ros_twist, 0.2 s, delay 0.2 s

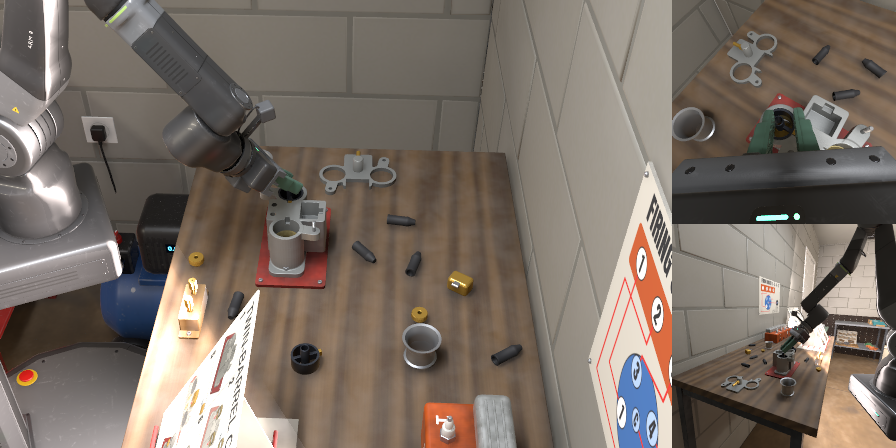R 464 -181 116, 69 15 -71, 20 -98 0, 22. Base. Camera 116 -1260 1028, 28 69 -67, 93 -37 0

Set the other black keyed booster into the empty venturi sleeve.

twist: {linear: {x: -0.075, y: -0.216, z: 0.003}, angular: {x: -0.02, y: -0.11, z: -0.57}}
gripper: {position: 0.046}
cmd_vel: {linear: {x: 0.000, y: 0.000}, angular: {z: 0.00}}
